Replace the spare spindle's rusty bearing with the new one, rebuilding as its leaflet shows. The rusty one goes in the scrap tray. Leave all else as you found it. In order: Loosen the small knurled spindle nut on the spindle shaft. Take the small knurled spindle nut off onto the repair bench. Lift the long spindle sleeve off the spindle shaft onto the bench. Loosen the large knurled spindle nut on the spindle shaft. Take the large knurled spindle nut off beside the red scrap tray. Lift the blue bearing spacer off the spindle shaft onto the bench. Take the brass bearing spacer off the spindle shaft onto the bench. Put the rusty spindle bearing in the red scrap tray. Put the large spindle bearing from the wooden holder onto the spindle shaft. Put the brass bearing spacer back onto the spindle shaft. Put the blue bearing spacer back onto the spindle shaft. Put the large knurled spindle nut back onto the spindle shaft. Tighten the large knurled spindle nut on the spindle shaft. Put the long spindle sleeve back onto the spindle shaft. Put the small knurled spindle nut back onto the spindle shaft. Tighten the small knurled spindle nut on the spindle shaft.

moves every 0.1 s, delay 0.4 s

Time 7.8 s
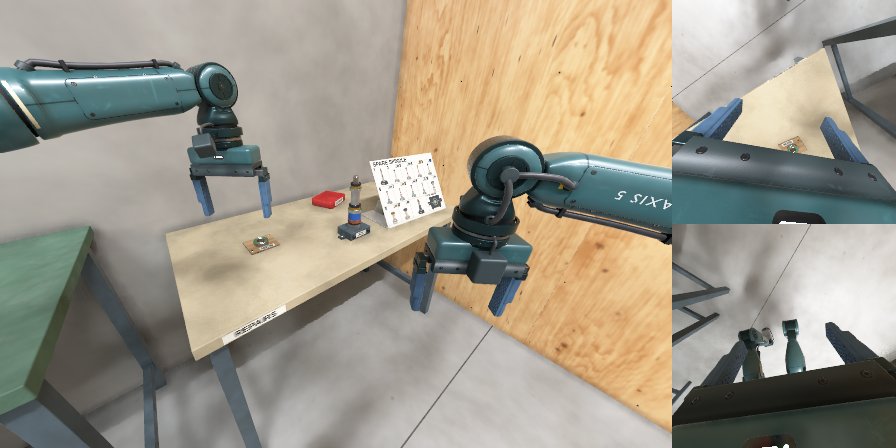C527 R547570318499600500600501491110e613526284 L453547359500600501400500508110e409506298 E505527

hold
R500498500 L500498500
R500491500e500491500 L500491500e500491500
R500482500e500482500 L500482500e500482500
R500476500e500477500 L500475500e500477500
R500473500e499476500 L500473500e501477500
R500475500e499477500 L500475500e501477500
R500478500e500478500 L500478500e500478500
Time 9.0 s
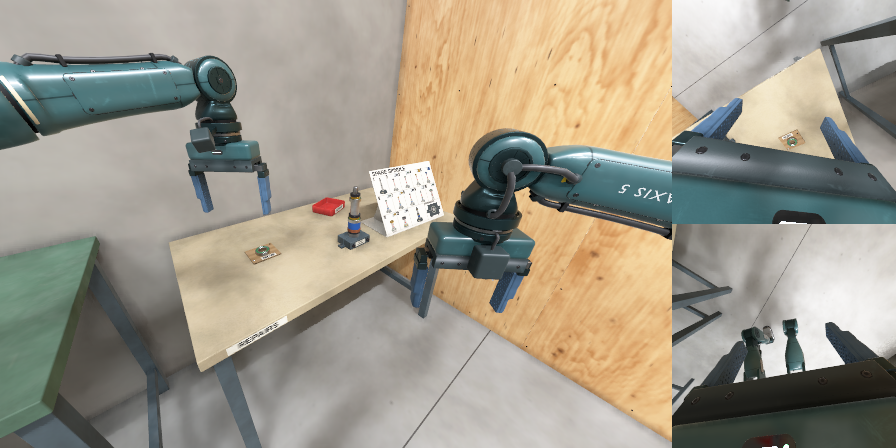C527 R547568318499600500600501491110e613527284 L453545359500600501400500508110e409506298 E505527

hold
hold
hold
hold
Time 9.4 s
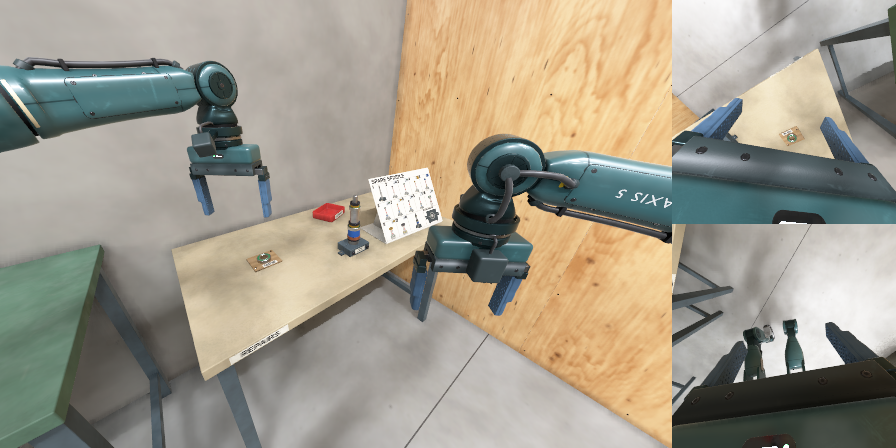C527 R547570318499600500600501491110e613527284 L453547359500600501400500508110e409506298 E505527

B501499500
B506497501
B512494502
B519490503
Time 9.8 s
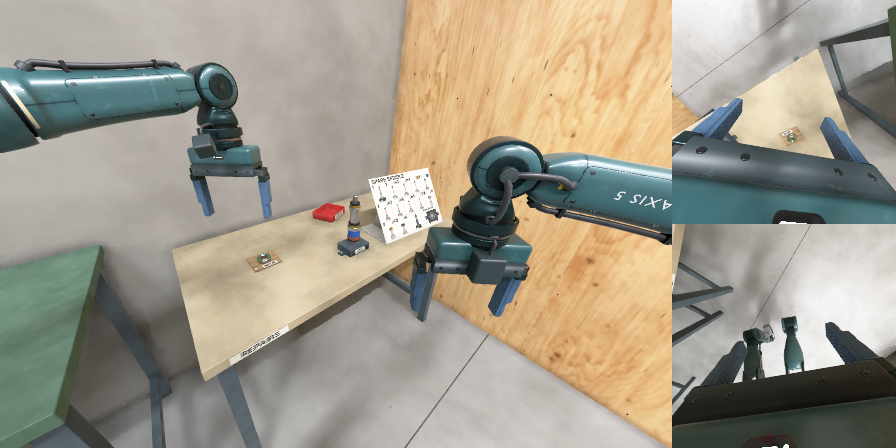C527 R547570318499600500600501491110e613527284 L453547358500600501400500508110e409506298 E505527

B526486503
B532482504
B537480505
B542477506
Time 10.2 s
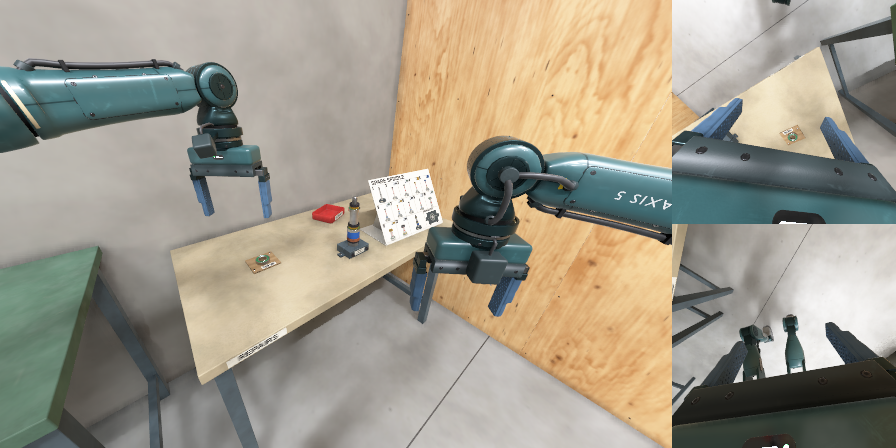C527 R547570318499600500600501491110e613527283 L453547359500600501400500508110e408506298 E505527

B547475506
B552472507
B556470507
B559468508
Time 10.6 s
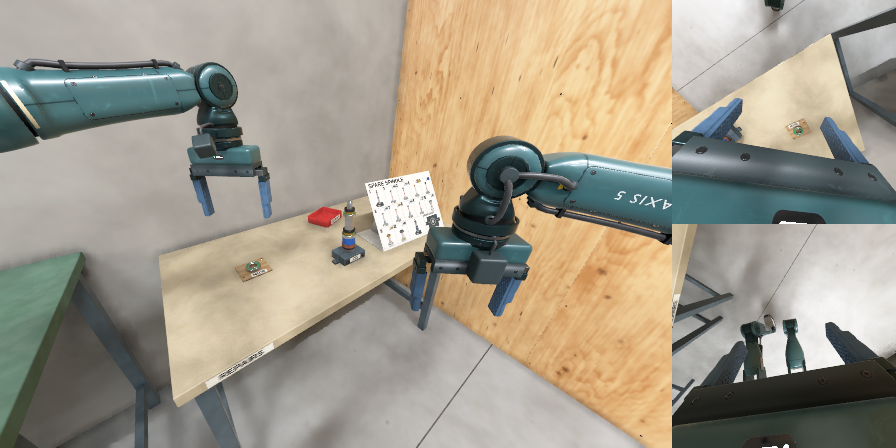C527 R547570318499600500600501491110e612527282 L453547359500600501400500508110e408506297 E505527

B562467508
B564466509
B565465509
B565465509
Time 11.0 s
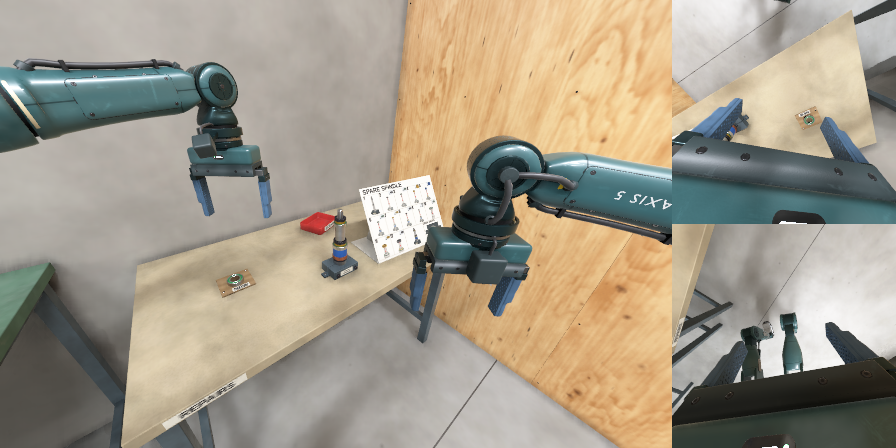C527 R547570318499600500600501491110e611527281 L453547359500600501400500508110e407506296 E505527

B565465508
B565465508
B563466508
B562467509
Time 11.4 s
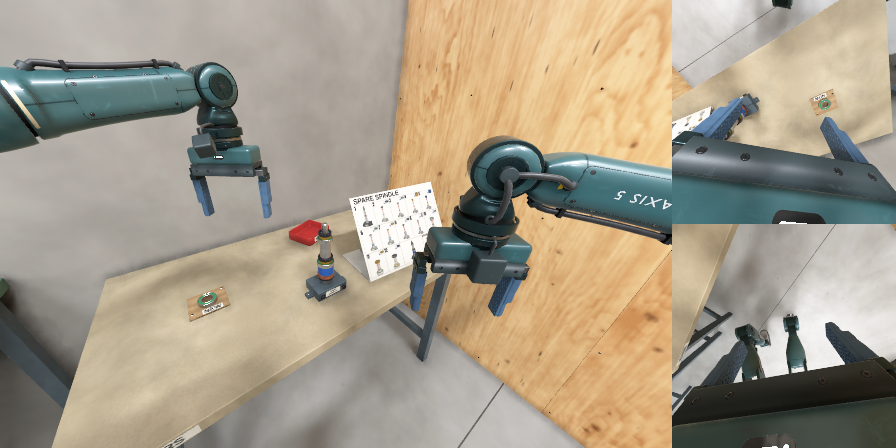C527 R547570318499600500600501491110e611527280 L453547358500600501400500508110e407506295 E505527

B559469508
B556470508
B552472507
B548474506
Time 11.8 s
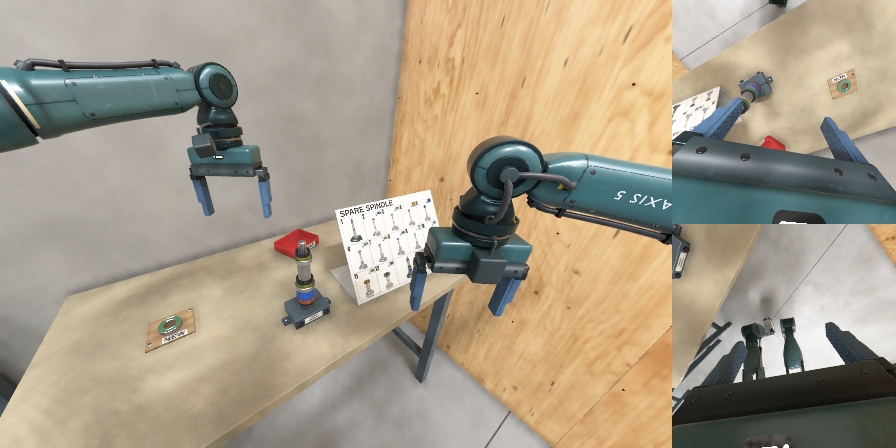C527 R547570318499600500600501491110e611527280 L453547358500600501400500508110e407506296 E505527

B543477505
B536480505
B530483505
B525487504
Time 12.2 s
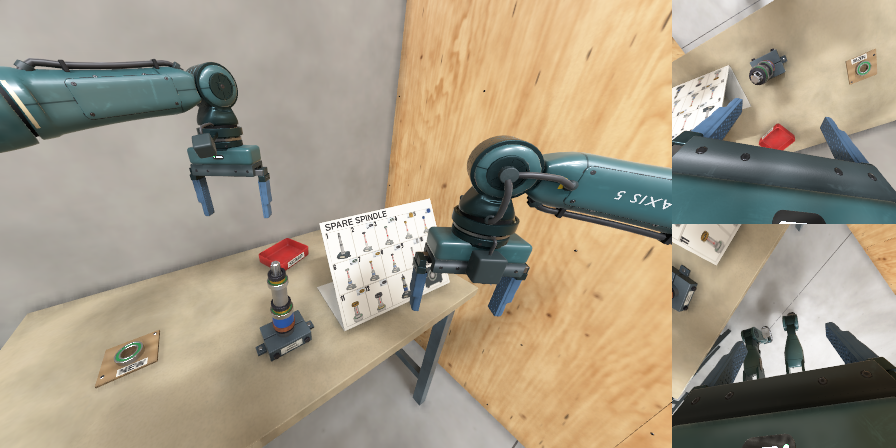C527 R547570318499600500600501491110e611527281 L453547358500600501400500508110e407506296 E505527

B519490502
B513493501
hold
hold
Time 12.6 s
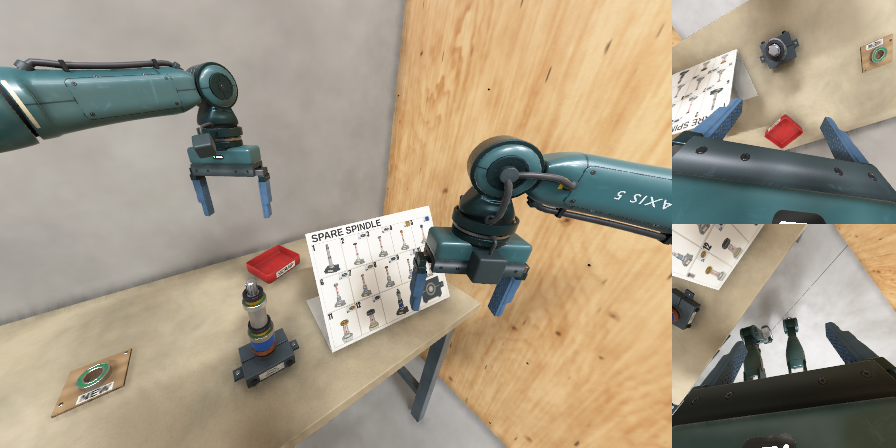C527 R547570318499600500600501491110e612527282 L453547358500600501400500508110e408506297 E505527

hold
hold
hold
hold
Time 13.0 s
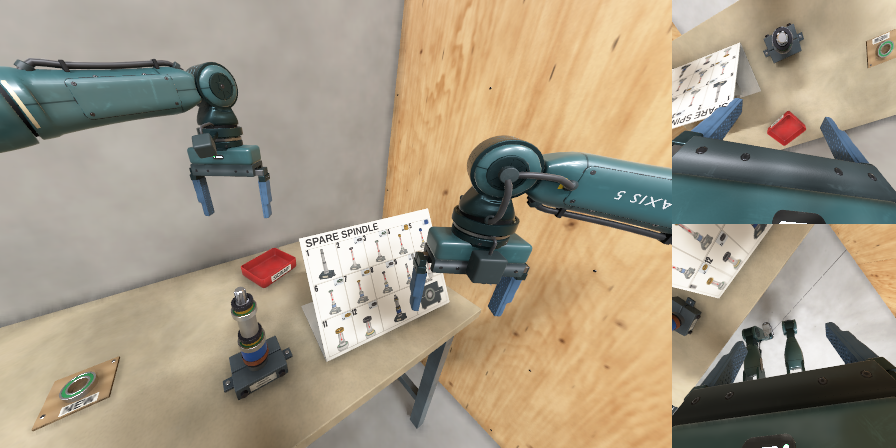C527 R547570318499600500600501491110e613527284 L453547358500600501400500508110e409506298 E505527

hold
E505502
E526512
E558527
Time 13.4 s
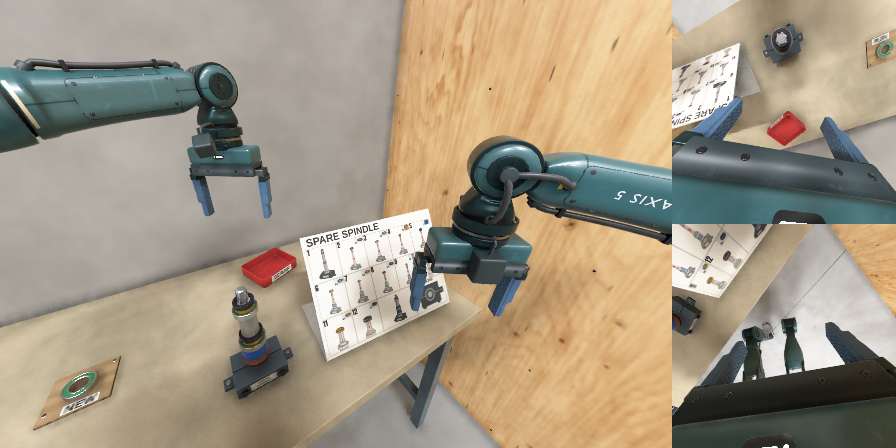C527 R547570318499600500600501491110e613527284 L453547358500600501400500508110e409506298 E505527

E592543
E615554
E621557
E608550
E578536
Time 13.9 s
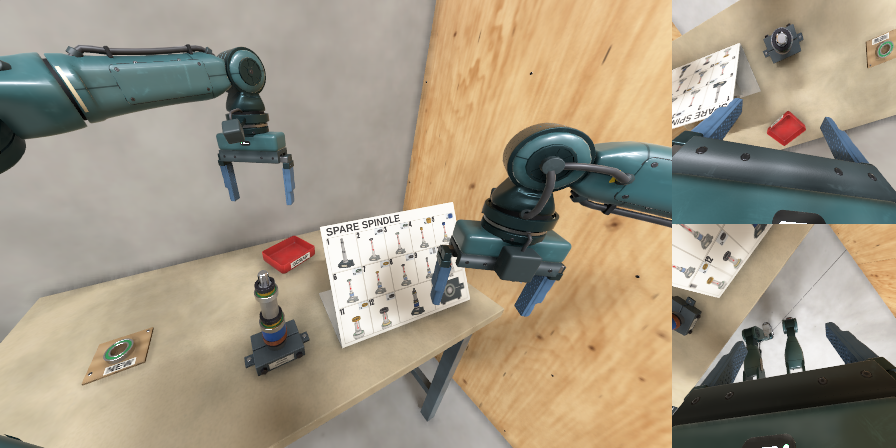C530 R558569311499600500597501478110e619525269 L470546364500600501402500522110e418505310 E512530

hold
hold
hold
hold
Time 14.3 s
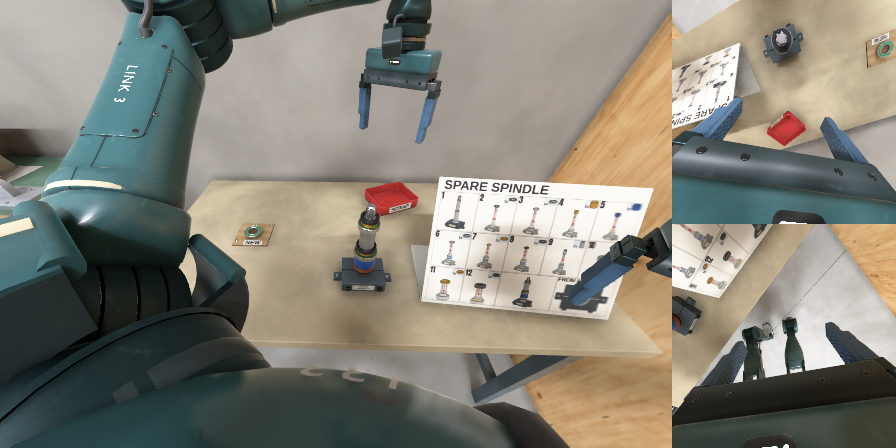C543 R589565277499600501576501435110e622522211 L535542365501600500424500565110e464501341 E540543

hold
hold
hold
hold
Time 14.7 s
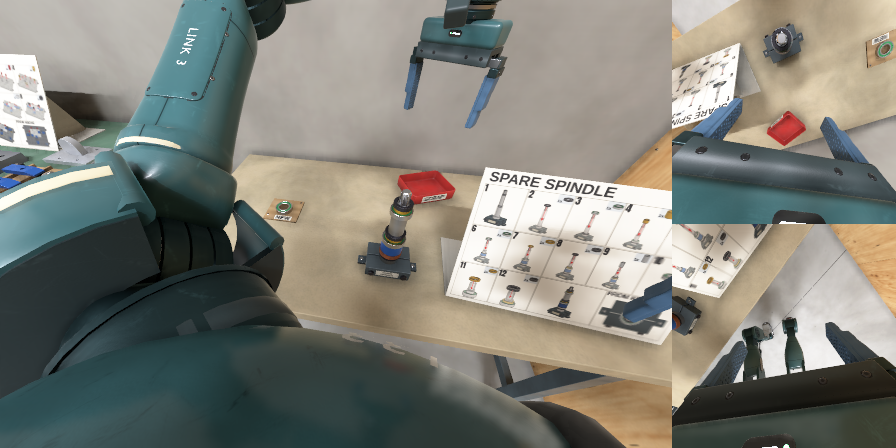C546 R592565268499600501569501427110e619521199 L548542361501600500431500572110e475500345 E546546

L501501500501502499500
L503502501502504498500
L505503501502507497500
L508504502503510496500
L510504502505513495500e497499500
L513505501507516493500e495498499
L515505501509519492500e494499500
L516506500510522492500e493501502
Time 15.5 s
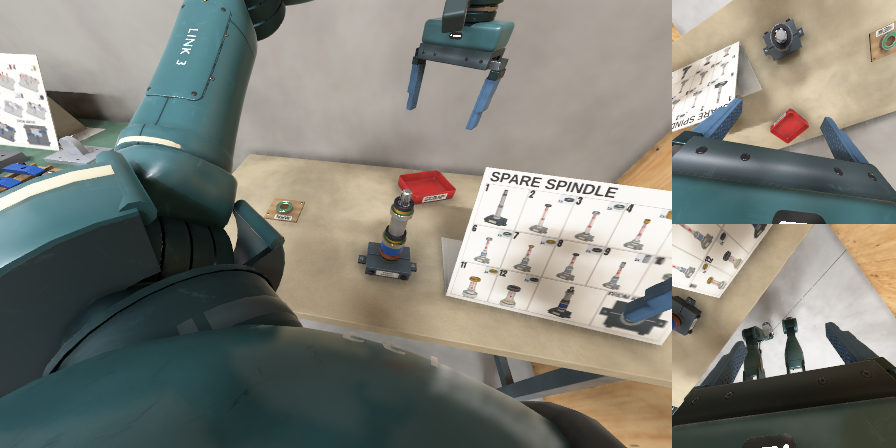C546 R593565268499600501569501427110e619521199 L549542361503600502435500576110e475500345 E546546

L519504499511525491500e493501502
L521503497513528490500e492502502
L524502495515531489500e491503502
L526499494518534488500e491503502
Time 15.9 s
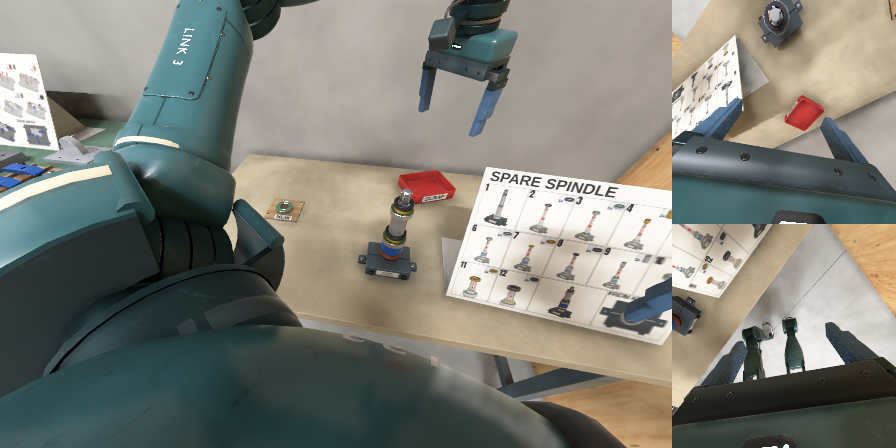C546 R593564268499600501569501427110e619521199 L555544362514599510454497589110e473500345 E546546

L529495495522536487500e491504503
L531489497527537486500e491506504
L534482500532536484500e492508505
L535473502537536482500e492510505
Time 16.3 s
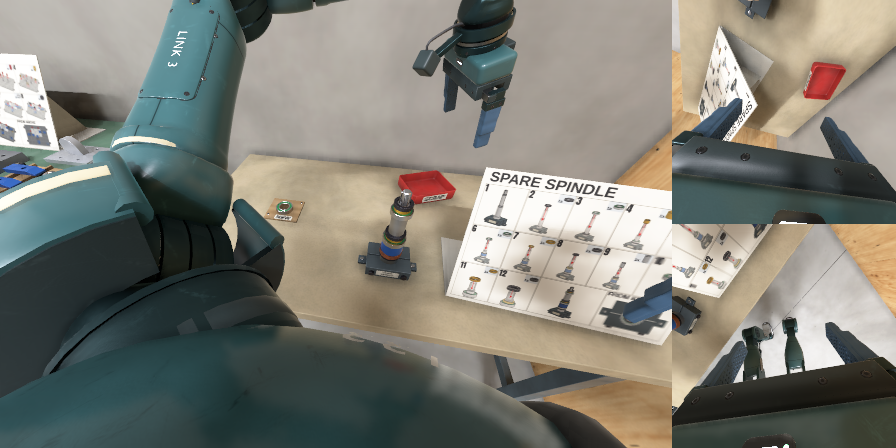C546 R592565268499600501569501427110e619521199 L563546360533593519491483598110e470501346 E546546

L534466502541535482500
L530461499544533481500
L525460493546532482500
L519460484550531482500
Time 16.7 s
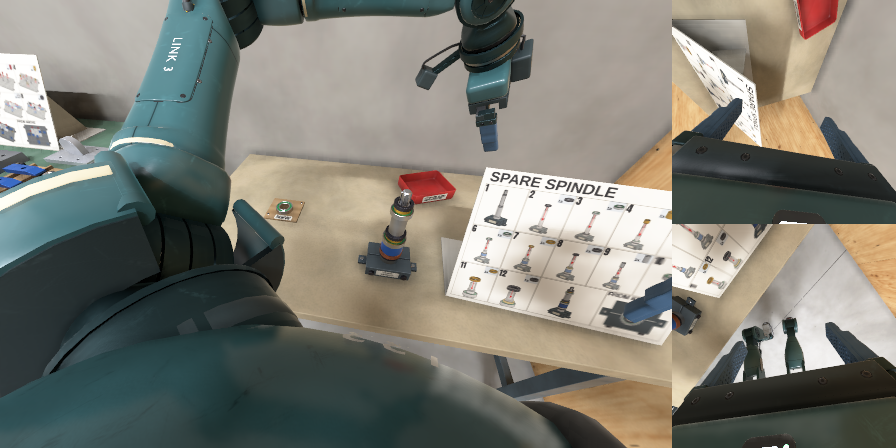C546 R593565268499600501569501427110e619521199 L576542359562574526532445577110e467503348 E546546

L512462474553530482500e493515507
L505467464554530482500e493516507
L497474458556530482500
L489485453556529482500
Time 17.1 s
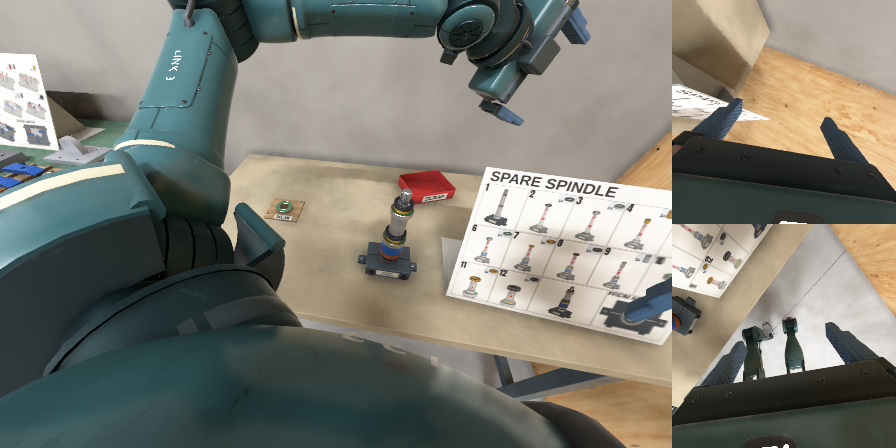C546 R593564268499600501569501427110e619521199 L589526358590537523535407510110e464508350 E546546

L483495448557529481500
L477505447556529481500
L473515449554528481500
L471524453552528482500
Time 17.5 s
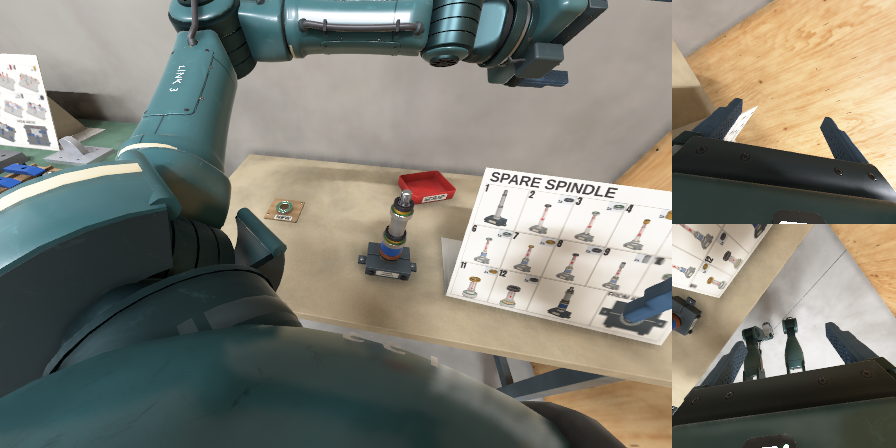C546 R592565268499600501569501427110e619521199 L592513344600503495499427431110e461513352 E546546

L469533459551529484500
L469540469548528486500
L468545478546528487500e501505501
L468548488544528490500e502507502
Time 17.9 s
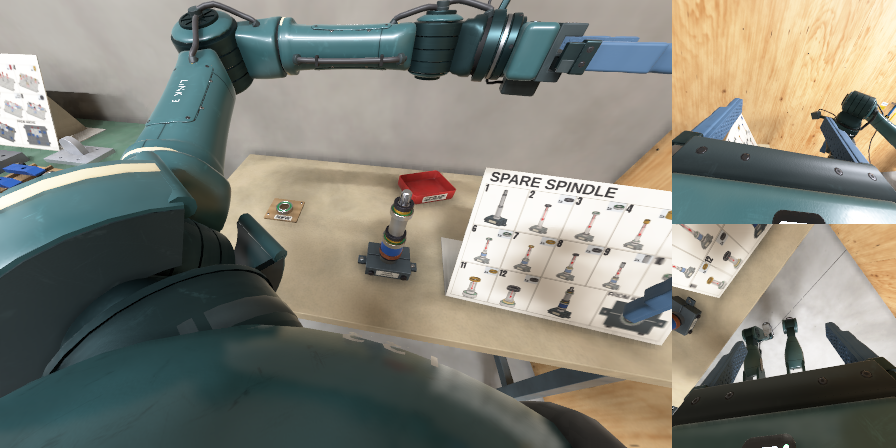C546 R592565268499600501569501427110e619521199 L582514322588498453453504412110e458519354 E546546

L468549497541528492500e502507502
L468549507539527494500e502504501
L469547515537526497500e501504501
L471542521535524499500e502504501
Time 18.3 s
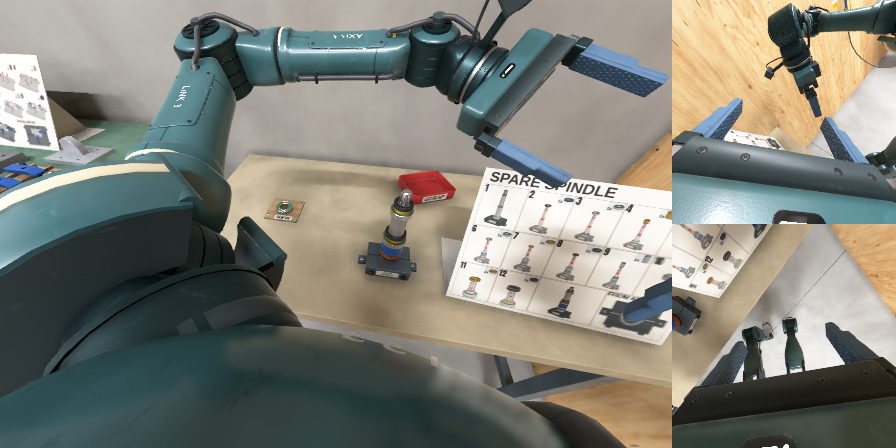C546 R593565268499600501569501427110e619521199 L569530309565524428435566462110e458521354 E546546

L473537525532523501500e503503501
L475530528529521503500e503502501
L477522530528519505500e504498500
L480514529526517506500e505497500
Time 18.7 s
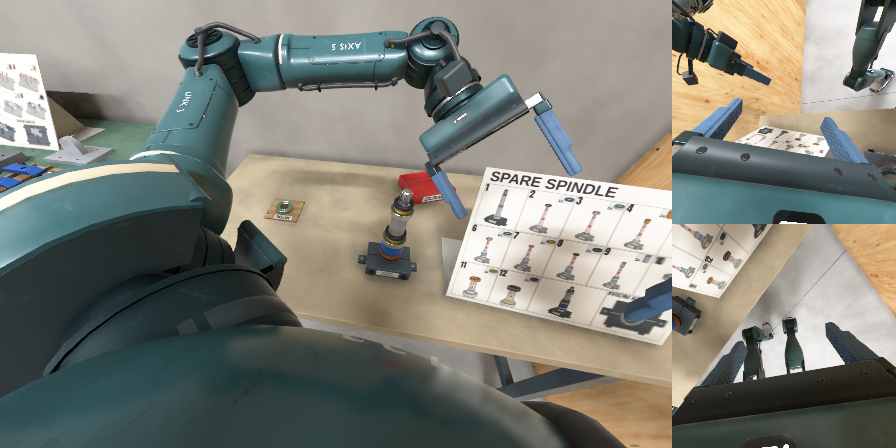C546 R592565268499600501569501427110e619521199 L556550311541560432440574530110e458524355 E546546

L484506527524514506500e507494499
L485500532523510507500e506493499
L485492541523506507500e505490498
L498502505499500499500e500500500 B500500500
